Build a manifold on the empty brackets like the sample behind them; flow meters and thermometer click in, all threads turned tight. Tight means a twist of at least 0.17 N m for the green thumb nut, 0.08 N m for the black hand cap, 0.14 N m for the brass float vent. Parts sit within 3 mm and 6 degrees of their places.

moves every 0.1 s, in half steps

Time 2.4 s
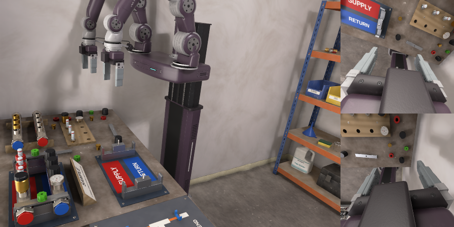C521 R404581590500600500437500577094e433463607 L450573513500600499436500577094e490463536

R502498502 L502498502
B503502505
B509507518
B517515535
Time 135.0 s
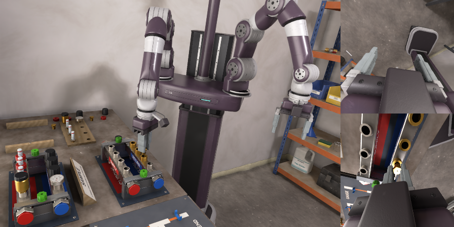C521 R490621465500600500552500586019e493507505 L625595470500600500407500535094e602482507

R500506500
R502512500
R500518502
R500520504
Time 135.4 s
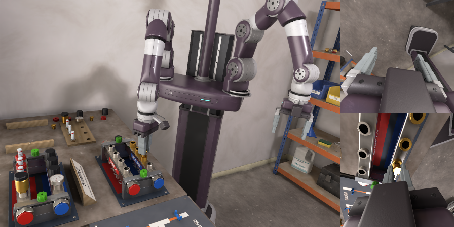C521 R490623464500600500552500586019e494509504 L625595470500600500407500535094e602482507

R498518502
R498514502
hold
R500500502
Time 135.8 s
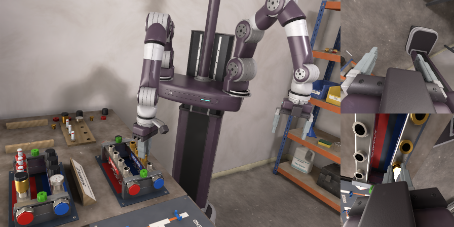C521 R490627464500600500552500586019e493512502 L625595470500600500407500535094e602482507

hold
hold
R498500502500500500512
hold
hold
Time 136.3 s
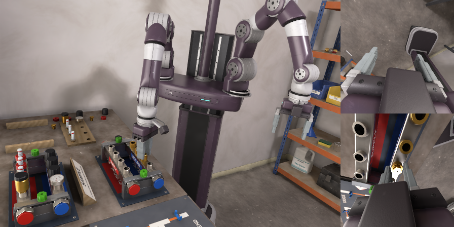C521 R490627464500600500552500586031e493512502 L625595470500600500406500535094e602482507

hold
R500494502
R500482502
R495466507
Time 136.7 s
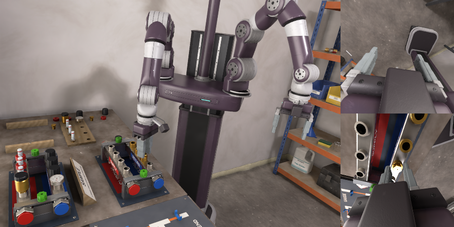C521 R490624464500600500552500586031e494511503 L625595470500600500407500535094e602482507

R472454523500494500500
R445450541500488500500
R421470561500484500500
R404496575500480500500
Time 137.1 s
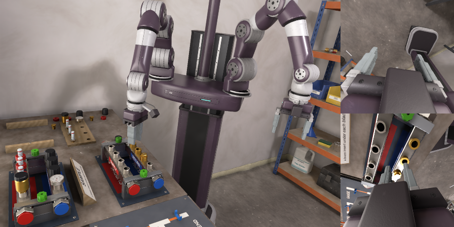C521 R477617474500600499543500590031e487502510 L625595470500600500407500535094e602482507

R395510580502478500500
R395512580502478500500
R399512583500478502500
R403512585500476502500
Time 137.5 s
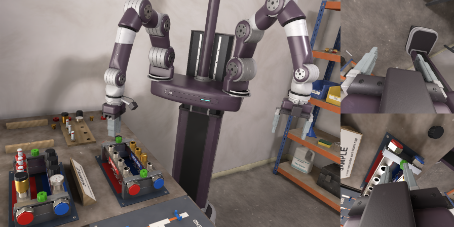C521 R455620492501600499527500596031e473501518 L625595470500600500407500535094e602482506

R406512591502476502500
R408512596502476502500
R415512602500476502500
R421512605500478502500
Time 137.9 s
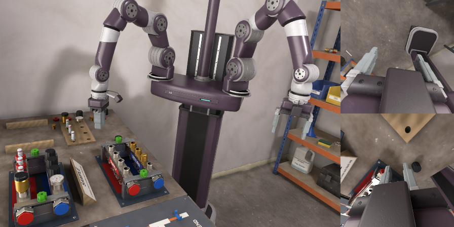C521 R436622512501600499510501600031e459501529 L625595470500600500407500535094e602482507

R428512613502478504500
R436512616502476504503
R444512619502476502500
R450512621502476502500
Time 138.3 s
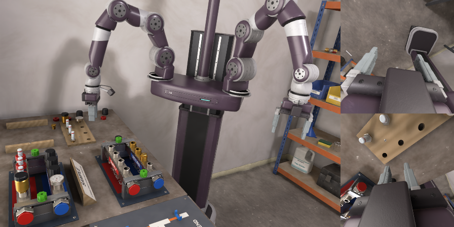C521 R423625537501600499493501600034e448503544 L625595470500600500406500535094e602482506

R455510624502478502500
R459510626502478502500
R461512624502478502500
R461514624504478502503
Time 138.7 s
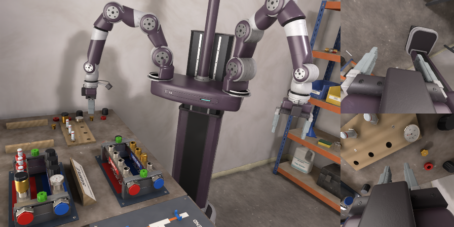C521 R414627563500600499476501597034e441506563 L625595471500600500407500535094e602482506

R466520615504480500500
R471526601502482500500
R481532562502488502500
R494534525
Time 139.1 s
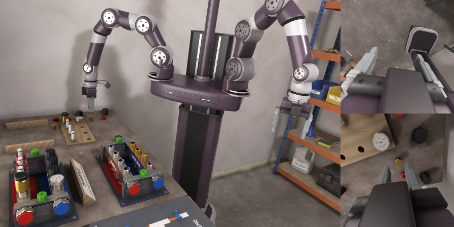C521 R409633581500600499466501594037e437512576 L624594471500600500406500535094e602482506

R501520506
hold
R502500500
hold
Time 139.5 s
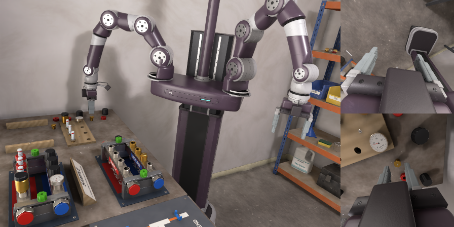C521 R409635581500600500466500594037e435514577 L625595471500600500407501535094e602482506

hold
R500498500
hold
R500498498
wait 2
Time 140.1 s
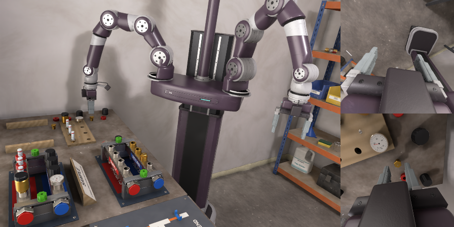C521 R409635581500600500466500594037e435514576 L624595471500600500407501535094e602482507

R502498500
hold
R502502500500498500500
R502510502500496500500
R504522502500494500500
R504534502500494500500
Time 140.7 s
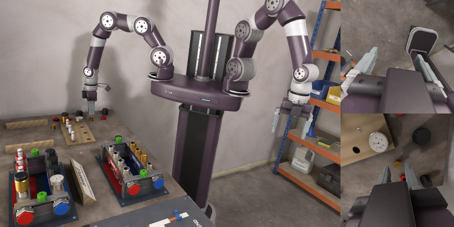C521 R409638581500600500463500593037e434516577 L625595471500600500407501535094e602482507

R504536502500496500500
R502526502
R500512500
R502504500
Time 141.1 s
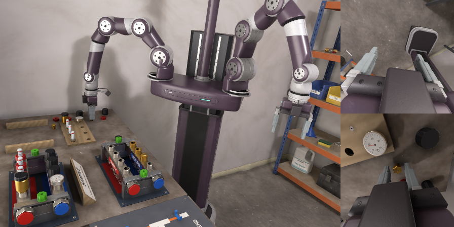C521 R409644581501600500461500592037e432522577 L624594471500600500407501535094e602482507

hold
hold
R502498500500500500463
hold
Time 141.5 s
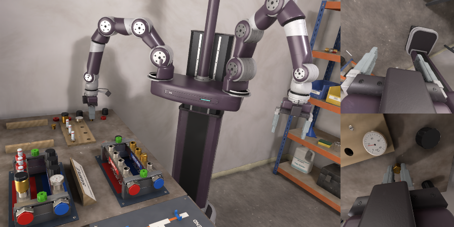C521 R410644581500600500461500592019e432522577 L624594471500600500407501535094e602482507

hold
hold
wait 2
R500484500
R502466498
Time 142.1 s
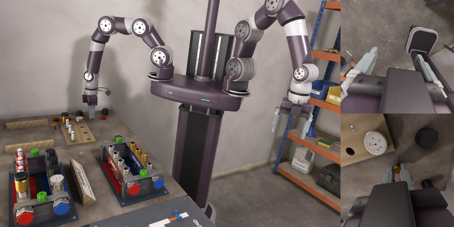C521 R409642581500600500461500592019e433521577 L624594471501600500407501535094e602482507

R507438487
R512418473500498500500
R525418446
R537434418500498500500
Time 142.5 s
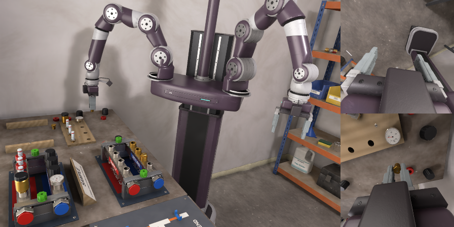C521 R413626573499600501461499592019e440507572 L625594471501600500406501535094e602482507

R543458400
R549476391498496498500
R550488389
R550490389498498498500
